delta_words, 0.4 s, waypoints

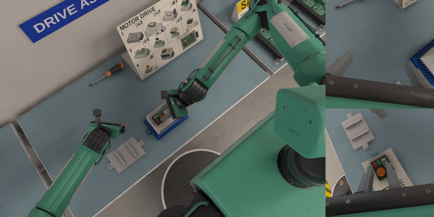R 4 918 306, -56 81 -18, -31 0 95, 27. L -210 949 289, 9 77 64, 99 -1 -13, 110. Base. Camera 1064, 1 94 34, 100 -1 0

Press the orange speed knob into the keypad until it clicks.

R right 1 up 4 away 1 cw 1 open 40 L right 0 tipaway 0 B500500500
